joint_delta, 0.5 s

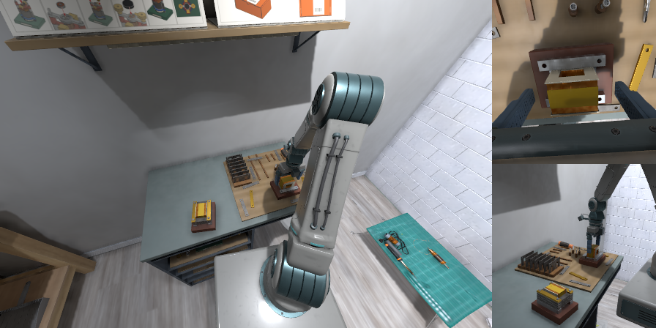R joints 26 30 6 121 -5 30 -24, 461 -153 92, 1 0 -100, 13 -99 0, 108. Torso joints 588. Base. Camera 3 136 749, 67 -11 -73, -17 -99 0

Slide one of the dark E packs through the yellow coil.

R434438520499516541567500 B500500500
